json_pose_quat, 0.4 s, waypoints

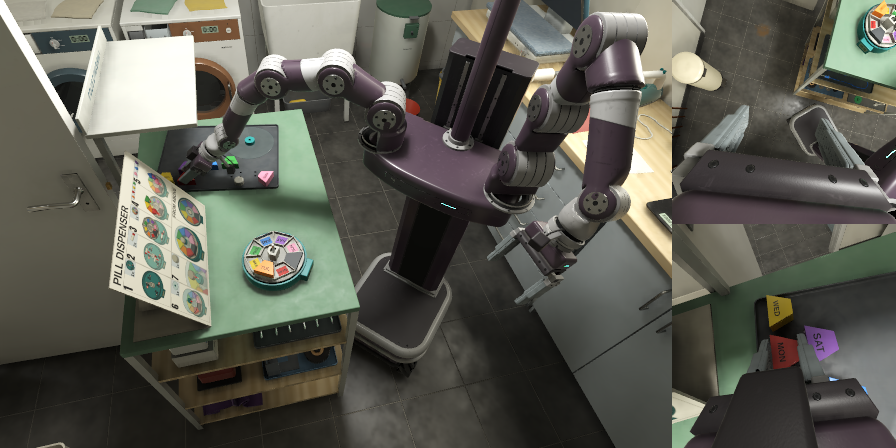R 353 -734 37, 43 -57 -70, -79 -61 0, 37. L 350 258 308, 33 -28 -90, -64 -77 1, 94. Base. Camera 912 164 1009, -54 -30 -79, -54 84 4
{"right": {"position": [0.353, -0.734, 0.037], "rotation": [0.172, 0.828, -0.407, 0.347], "gripper": 0.037}, "left": {"position": [0.350, 0.258, 0.308], "rotation": [0.080, 0.918, -0.329, 0.208], "gripper": 0.094}, "base": [0.000, 0.000, 0.000]}

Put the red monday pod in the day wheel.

{"right": {"position": [0.352, -0.733, 0.043], "rotation": [0.171, 0.828, -0.406, 0.347], "gripper": 0.027}, "left": {"rotation": [0.081, 0.918, -0.329, 0.208]}}
